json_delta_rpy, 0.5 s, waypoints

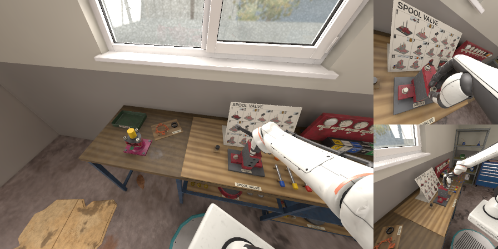R 505 112 222, 0 0 -100, 97 -24 0, 14, tips 21 49 176, 34 82 179, 9 87 178, -14 57 93, -30 55 84. Base. Camera 6 203 807, 56 40 -73, 58 -82 0

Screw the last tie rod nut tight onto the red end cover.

{"arm": {"position": {"x": 0.7, "y": -0.5, "z": -1.1}, "rotation": {"roll": 0.0, "pitch": 0.0, "yaw": -19.8}, "grip": 0.00, "thumb": {"thumb_x": 2.4, "thumb_y": 25.0, "thumb_z": -9.2}, "index": {"index_x": -2.9, "index_y": -13.9, "index_z": -5.3}, "middle": {"middle_x": -0.9, "middle_y": -13.5, "middle_z": -6.1}, "ring": {"ring_x": 0.0, "ring_y": 0.5, "ring_z": -3.5}, "little": {"little_x": 0.5, "little_y": 1.0, "little_z": -3.5}}}
